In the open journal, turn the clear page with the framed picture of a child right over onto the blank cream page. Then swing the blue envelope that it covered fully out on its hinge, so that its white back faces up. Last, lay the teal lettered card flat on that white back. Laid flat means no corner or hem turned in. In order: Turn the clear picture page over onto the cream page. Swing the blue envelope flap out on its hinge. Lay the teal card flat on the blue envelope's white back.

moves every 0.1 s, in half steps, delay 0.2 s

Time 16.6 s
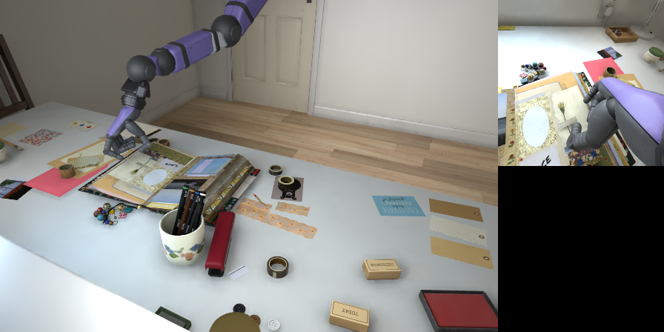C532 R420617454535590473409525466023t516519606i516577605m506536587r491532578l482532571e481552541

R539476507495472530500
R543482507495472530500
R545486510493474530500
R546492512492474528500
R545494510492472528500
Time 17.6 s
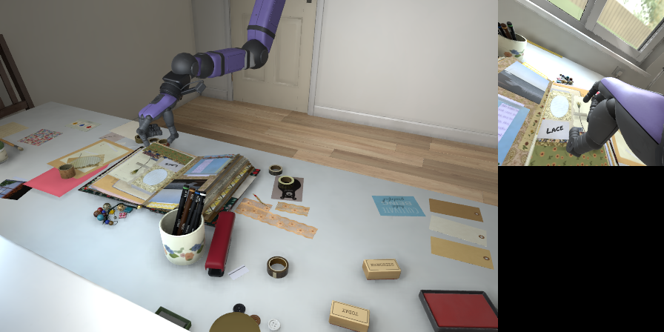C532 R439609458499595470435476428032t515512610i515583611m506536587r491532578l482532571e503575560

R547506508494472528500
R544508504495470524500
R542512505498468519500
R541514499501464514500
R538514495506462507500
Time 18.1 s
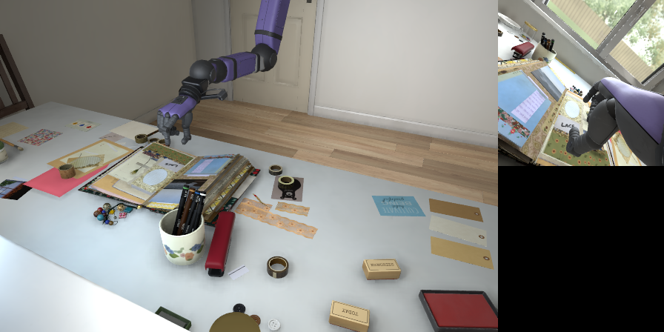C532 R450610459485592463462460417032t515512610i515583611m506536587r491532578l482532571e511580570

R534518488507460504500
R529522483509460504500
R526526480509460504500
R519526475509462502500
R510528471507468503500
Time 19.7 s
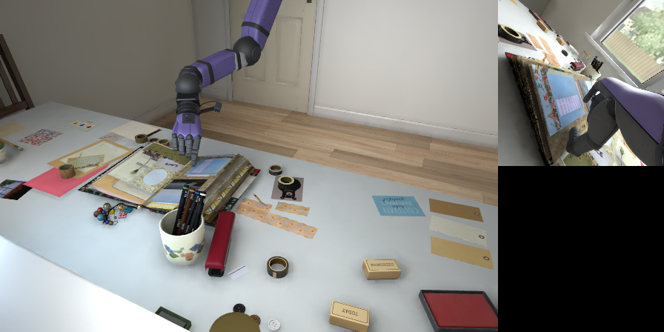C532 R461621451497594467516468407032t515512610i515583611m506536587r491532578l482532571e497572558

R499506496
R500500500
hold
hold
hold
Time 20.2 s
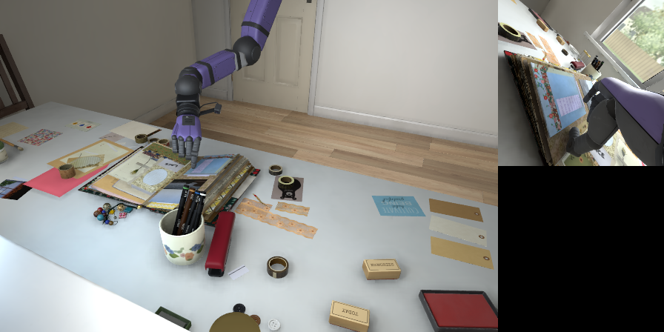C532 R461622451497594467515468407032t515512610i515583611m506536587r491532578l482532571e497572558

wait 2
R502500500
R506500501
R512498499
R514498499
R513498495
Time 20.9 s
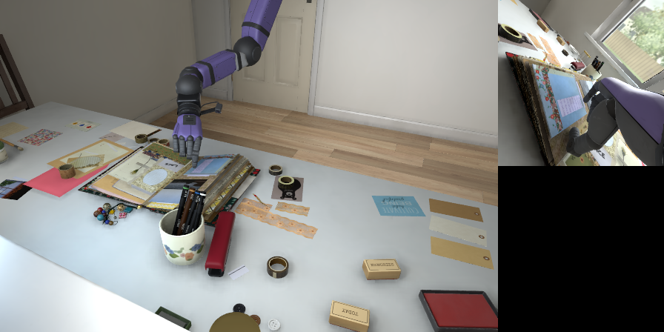C532 R462622451497594467516468407032t515512610i515583611m506536587r491532578l482532571e497572558

R507498496
R506496499
R500484502499500502500
R499470502497500505500t502500499
R499454502496500507500
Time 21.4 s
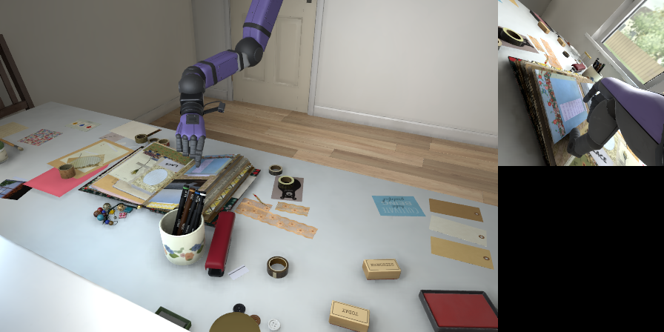C532 R464621451497594467516468407033t514512610i515583611m506536587r491532578l482532571e498573559

R502446500498500509500
R508442498498502509500t503501500
R515442494496502509500
R521444493496502509500
R525446492496500509500
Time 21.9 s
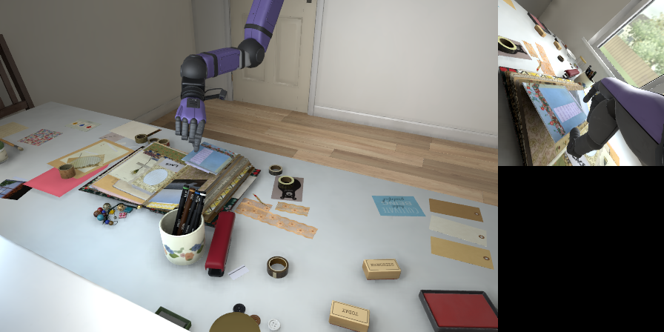C532 R464608451490593464518466407033t515512610i515583611m506536587r491532578l482532571e500574560

R530450489498500509500
R536454488498502509500
R541458482496502509500
R545464481496502509500
R549476480497500507500
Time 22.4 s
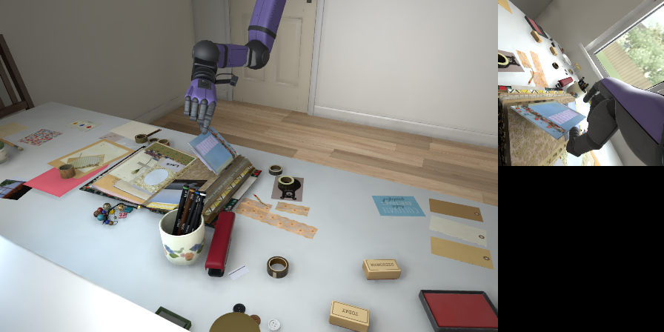C532 R471595448482591462519465408032t515513610i515583611m506536587r491532578l482532571e504575560

R552486478499500506500t501499500
R544494478510500508500
R536498479521502512500t499500500
R527500482530502516500t499500500
R527506485535502517500
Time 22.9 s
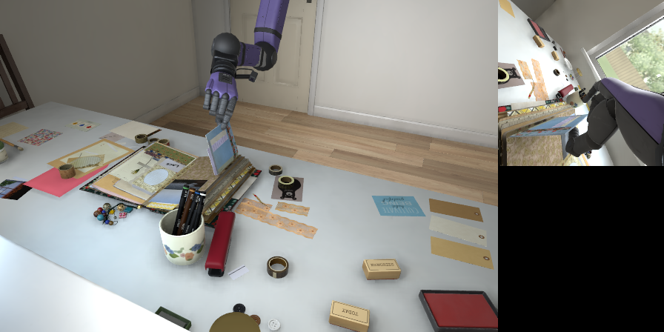C532 R482591443476590465522470407033t516512610i515583611m506536587r491532578l482532571e511577559

R524506486532502515500
R522506487528502514500
R520506489525500513500
R524510488525500509500
R525510486522500507500
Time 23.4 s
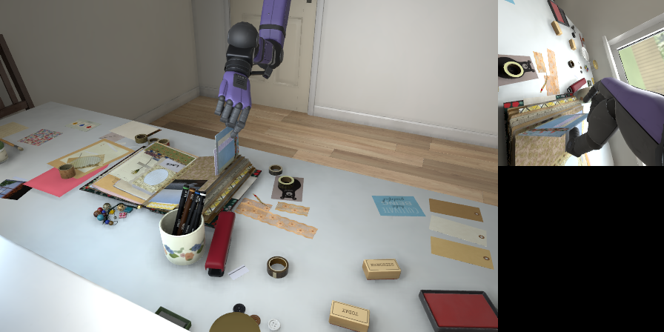C532 R487592440463592489522498403033t515512610i515583611m506536587r491532578l482532571e515573548

R528510487520500506500
R534520488518500508500
R540534485517500512500
R542550484514500515500
R534558486506498515500
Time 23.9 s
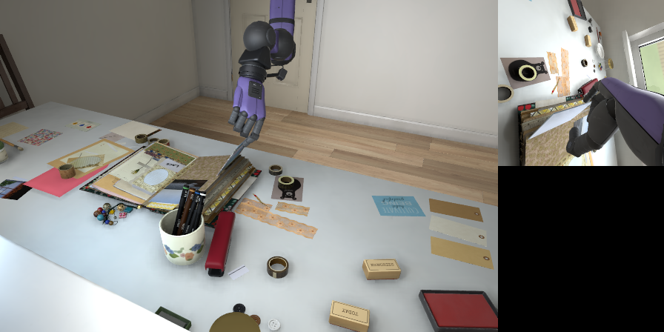C532 R495596438458591505523516404033t515512610i515583611m506536587r491532578l482532571e524566536

R524558490499498515500
R517554494496498511500
R518538490497498507500
R518522490
R524506488
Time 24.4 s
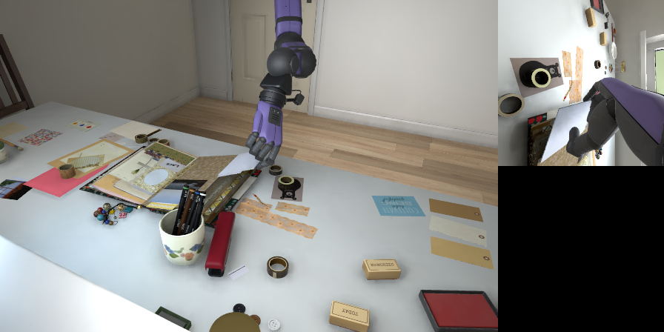C532 R502609435448585507522521405033t515512610i515583611m506536587r491532578l482532571e531564534

R528494487498500500500
R526478488
R524456488
R519446492
R513444495
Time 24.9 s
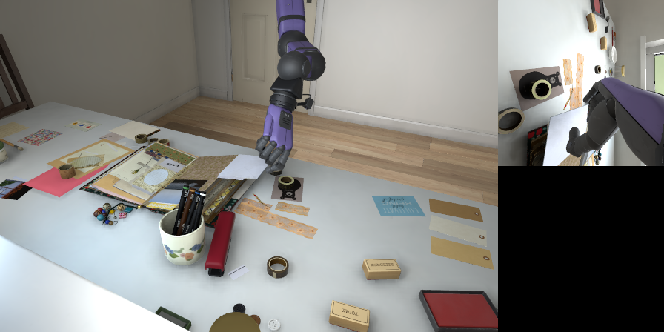C532 R508608432447585506522521405033t515512610i515583611m506536587r491532578l482532571e534563532

R508460498
hold
R500496500
hold
hold
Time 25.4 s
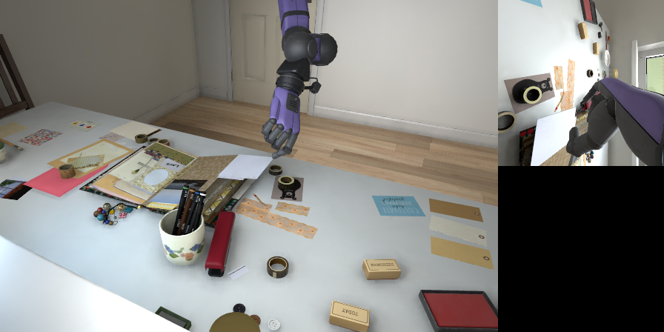C532 R510598431447585506522521405033t515512610i515583611m506536587r491532578l482532571e537559528

hold
Rt500498503i500504504m500503505
Rt503491508i503511508m498516522
Rt499484511i504517508m498541534
Rt498483508i505515504m499552529
Rt499487504i506506501m502545515
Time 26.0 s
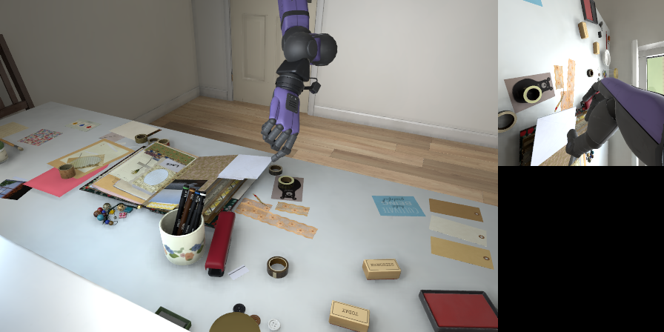C532 R510598431447585506522521405046t517506615i517591617m505545602r491532578l482532571e536559528

Ri505504499m502530502
Ri503502500m501518499
Rt500499500
R506500499500500498500t499506500i500497501m500496500
R532496495493502489500t499513500i500489503m500488500
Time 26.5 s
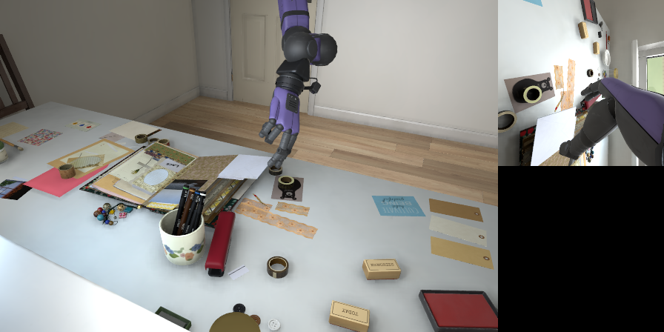C532 R510598431447585506522521405093t516491622i524603619m506603623r491532578l482532571e536559528

R561492490487502478500t500513500
R582490489481502470500t500512500m500489500
R586492490478502468500t500511500i500491501m500489500
R586494492478502468500t500503500i500491501m500499500
R588494492478502468500t501517499i499484501m500493499r500499497l501500498
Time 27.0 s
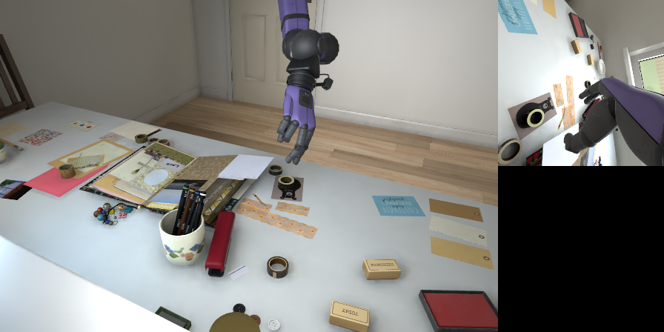C532 R523597428461592499523508403070t515506622i524593622m506590623r491532578l482532571e537562531

R586494492478502468500t500499500i500496500m500497500r500499500l500501500
R588496492478502468500t500499500l500500501
R588498492478502466500t500496500i500502500m500498500r500500501
R588500490480502468500t501516497i500491500m500490498r500500497l501500498
R590500489485502471500t500501500i500501500m501500500r500501500l501500500
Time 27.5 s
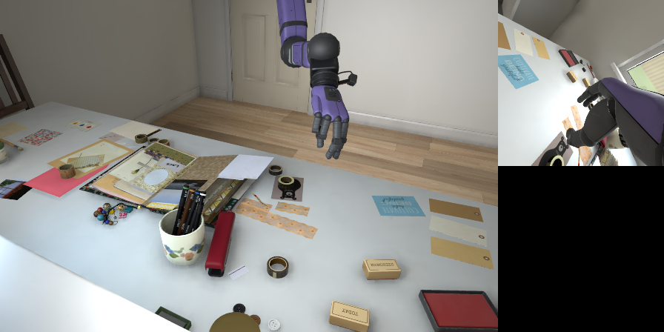C532 R546596426485597482520485403056t515512622i523582623m506583623r492531578l482532570e537569540

R593502487495502477500t499497500
R593504485512502489500m500506501r500500501
R590504481526500498500i500502500
R592504481534500504500
R587510484536500504500
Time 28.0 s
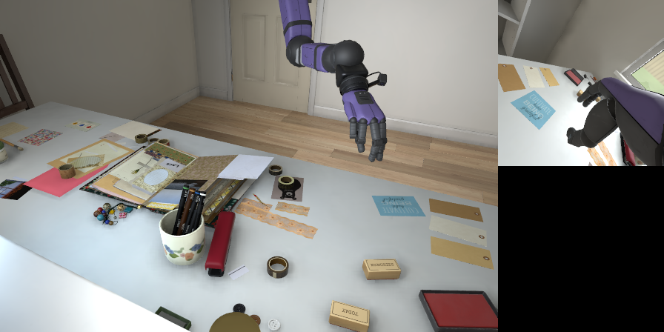C532 R569597423503598480514480403055t515513622i523583623m506583623r492532578l482532570e542568541

R577512488532500505500
R561512488526500504500
R536508494515500503500
hold
R499504502
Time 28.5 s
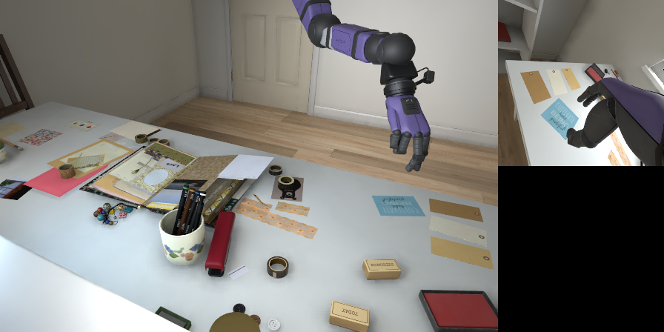C532 R588599420499600506514506401056t515513622i523583623m506583623r492531578l482532570e556549524

hold
hold
R500504500
R500514500e500516500
R500532500e500534500
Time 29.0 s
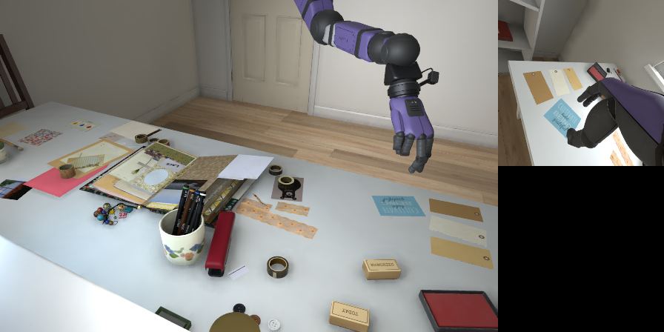C532 R588600420499600507514507401056t515513622i523583623m506583623r492531578l482532570e557547522

R498548500e500546500
R498556500e498546500
R500552498e498544500
R500548500e500544500
R500540500e500544500
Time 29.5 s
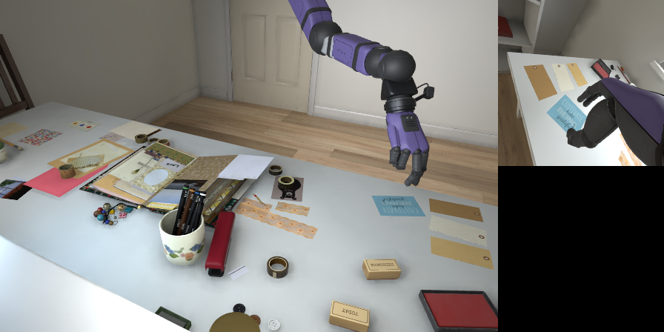C532 R588610420499600507514507401056t515513622i523583623m506583623r492531578l482532570e557554522

R500542500e500544500
R500544500e500544500
R500540500e500544500
R500526500e502540500
R500512500
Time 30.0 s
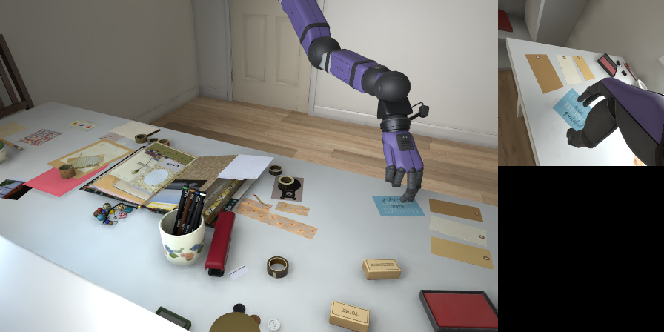C532 R588621420499600507514507401056t515513622i523583623m506583623r492531578l482532570e557565522

hold
hold
hold
hold
hold
R500502498
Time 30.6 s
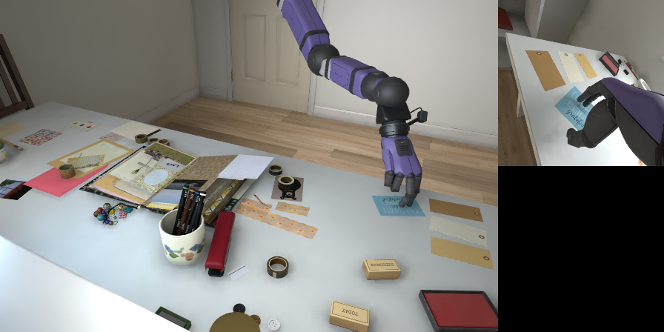C532 R588623420499600507514507401056t515513622i523583623m506583623r492531578l482532570e557570522

R500504498
R499504496500498500500
R499504496
R499506496
R500506498
R500506500
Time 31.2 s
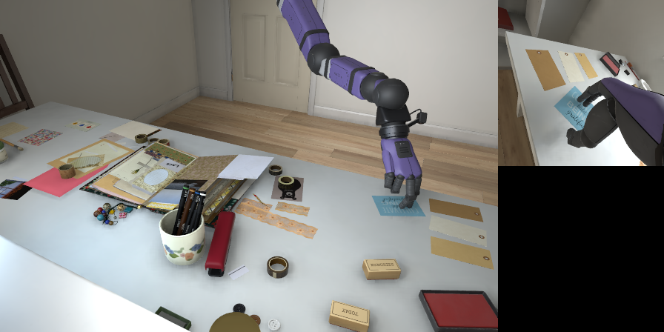C532 R588624419499600507515507401056t515513622i523583623m506583623r492531578l482532570e556570522

R500504500
R500500500
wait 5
R504502516
R507504531498502500500
R511506549
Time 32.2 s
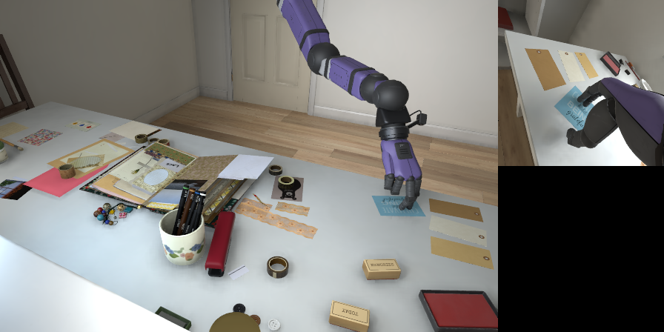C532 R588625419499600507515507401056t515513622i523583623m506583623r492531578l482532570e556570521

R513504557
R512504563
R513504567
R512504561m501499500
R510504551
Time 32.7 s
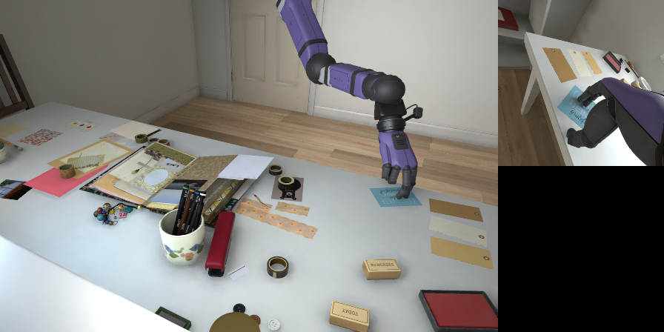C532 R590625432499600506514506401056t515513622i523583623m506584623r492531578l482532570e558580531

R507504539m501498500
R507504531m500498500
R505504519
hold
hold
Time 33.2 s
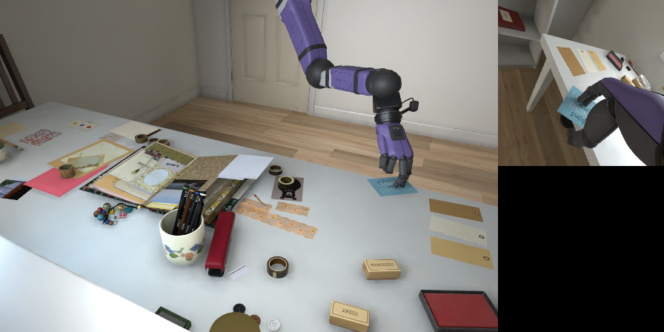C532 R593625442499600505514505401056t515513622i523583623m507583623r492531578l482532570e559586540

hold
R501504506
R502502510
R503500512496498499500
R500498510487498499500
R494502512476498495500
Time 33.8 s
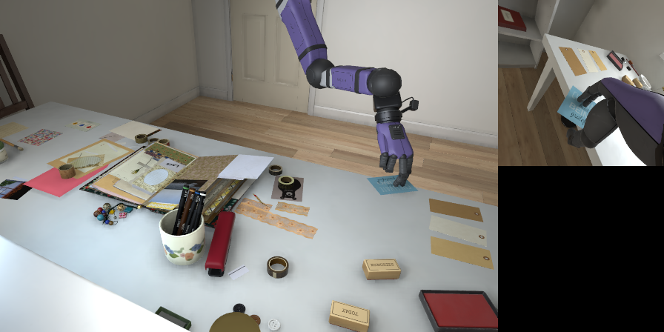C532 R593625443499600506514506401056t515513622i523583623m507583623r492531578l482532570e560587541

R495506513468498493500
R492512518463498492500t501504500i500497500m500498500r500499498l500500499
R494510518463498492500t500502500i500496500m500497500r500500499l500501501
R496508511463496492500t500502500i500498500m500498500l500501500
R496508509463496492500t500503500i500498500m500498500r500499497l501500498
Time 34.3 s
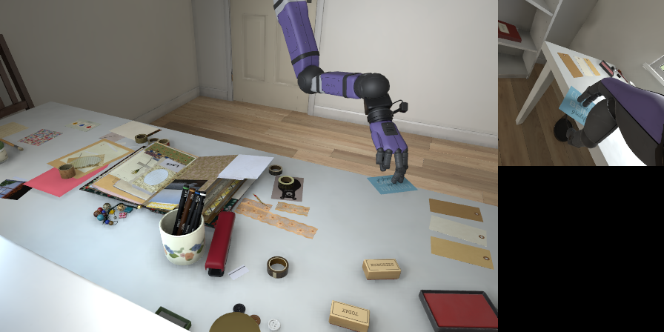C532 R592626446503599485516485402054t515513622i523583623m507582623r492531578l482532570e553596553

R496508507461496493500i500496500m500496500r499500500l500500501
R496508507461498493500i500495500m500495500r500500501
R497508503463498492500t500502500i500495500m500495500
R499508502463498492500t500502500i500495500m500495500
R498506500463496492500t500502500i500495500m500496500
